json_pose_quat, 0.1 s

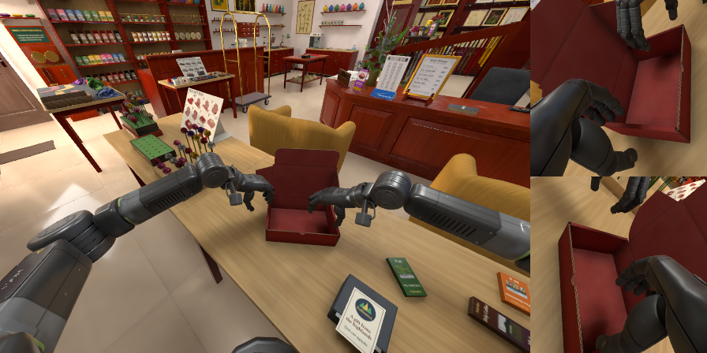R 462 -177 929, 6 4 -100, 61 79 7, 71, tips 15 4 124, 21 89 125, 4 89 126, -13 90 121, -28 90 109. L 494 31 947, 6 -9 -99, -51 86 -11, 47, tips 15 -16 124, 21 -77 126, 4 -78 125, -13 -78 122, -28 -80 109. Base. Head 2 38. Camera 97 2 1400, 77 2 -64, 3 -100 0
{"right": {"position": [0.462, -0.177, 0.929], "rotation": [0.022, 0.325, 0.945, 0.031], "gripper": 0.071, "thumb": [0.015, 0.004, 0.124], "index": [0.021, 0.089, 0.125], "middle": [0.004, 0.089, 0.126], "ring": [-0.013, 0.090, 0.121], "little": [-0.028, 0.090, 0.109]}, "left": {"position": [0.494, 0.031, 0.947], "rotation": [0.018, -0.264, 0.963, -0.052], "gripper": 0.047, "thumb": [0.015, -0.016, 0.124], "index": [0.021, -0.077, 0.126], "middle": [0.004, -0.078, 0.125], "ring": [-0.013, -0.078, 0.122], "little": [-0.028, -0.080, 0.109]}, "base": [0.000, 0.000, 0.000], "head": [0.030, 0.658]}

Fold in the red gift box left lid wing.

{"right": {"position": [0.465, -0.170, 0.921], "rotation": [0.006, 0.242, 0.970, 0.004], "index": [0.021, 0.090, 0.125], "middle": [0.004, 0.090, 0.126], "ring": [-0.013, 0.091, 0.121], "little": [-0.028, 0.092, 0.109]}, "left": {"position": [0.520, 0.076, 0.953], "rotation": [0.023, -0.337, 0.939, -0.063]}}
